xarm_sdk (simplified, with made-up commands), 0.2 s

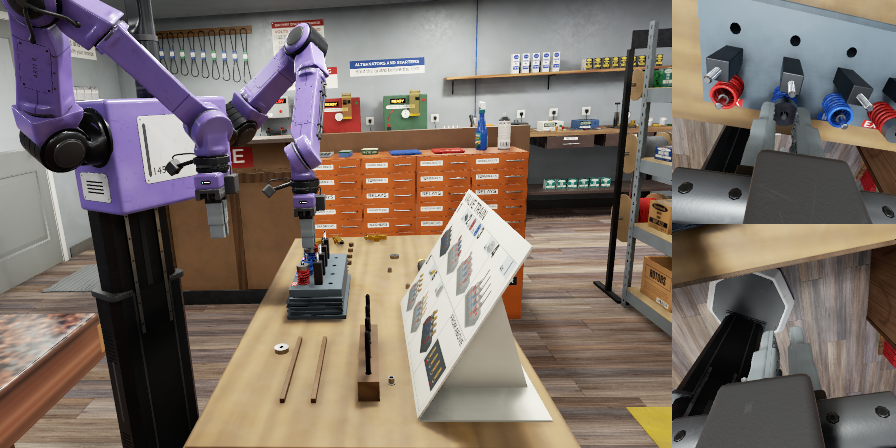R 340 -89 229, 0 0 -100, 50 -86 0, 13. L 376 156 146, 0 0 -100, 51 -86 0, 19. Base. Camera 1084 -742 474, -55 80 -25, 83 56 -5
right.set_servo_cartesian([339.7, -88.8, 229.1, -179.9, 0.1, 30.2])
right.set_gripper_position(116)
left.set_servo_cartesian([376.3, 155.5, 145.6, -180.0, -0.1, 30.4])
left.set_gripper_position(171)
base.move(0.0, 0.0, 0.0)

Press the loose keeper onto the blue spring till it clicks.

right.set_servo_cartesian([339.5, -88.6, 229.1, -179.9, 0.0, 30.2])
left.set_servo_cartesian([375.9, 155.8, 145.6, -179.9, -0.1, 30.4])
left.set_gripper_position(120)
